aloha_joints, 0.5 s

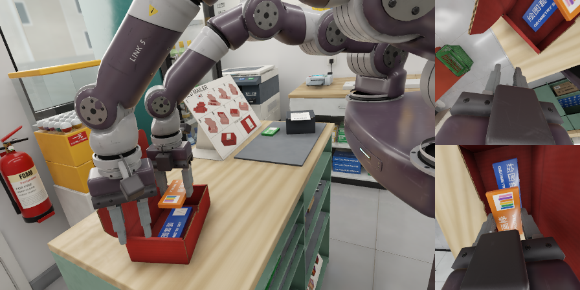R joints -24 66 -6 68 -2 50 -65, 560 31 102, 4 -1 -100, 100 2 4, 55. L joints 5 49 -2 87 0 41 -65, 557 230 146, 8 0 -100, -86 -50 -7, 30. Torso joints 784. Base. Camera 304 557 432, 23 -90 -37, -97 -19 -14
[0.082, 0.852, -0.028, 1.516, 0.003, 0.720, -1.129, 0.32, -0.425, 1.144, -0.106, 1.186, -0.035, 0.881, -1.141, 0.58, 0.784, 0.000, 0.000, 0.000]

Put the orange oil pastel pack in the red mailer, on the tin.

[0.083, 0.851, -0.028, 1.517, 0.004, 0.720, -1.131, 0.32, -0.449, 1.381, -0.109, 0.944, -0.029, 0.876, -1.137, 0.48, 0.784, 0.000, 0.000, 0.000]
